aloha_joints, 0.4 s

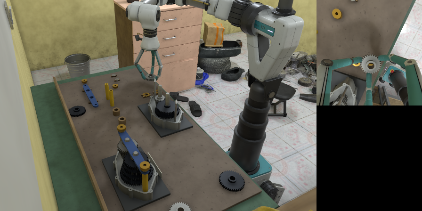R joints 105 58 -100 107 -85 88 52, 484 -228 939, 0 0 -100, -100 6 0, 48, tips 0 -27 198, 30 17 199, -27 14 199. Torso joints 315. Base. Camera 870 830 1563, -31 -76 -57, -93 37 1
[1.830, 1.006, -1.743, 1.859, -1.481, 1.533, 0.907, 0.28, 0.000, -0.027, 0.198, 0.030, 0.017, 0.199, -0.027, 0.014, 0.199, 0.315, 0.000, 0.000, 0.000]

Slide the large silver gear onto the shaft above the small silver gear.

[1.914, 0.803, -1.663, 1.779, -1.368, 1.637, 0.998, 0.19, 0.000, -0.008, 0.193, -0.002, -0.001, 0.188, 0.006, 0.003, 0.189, 0.315, 0.000, 0.000, 0.000]
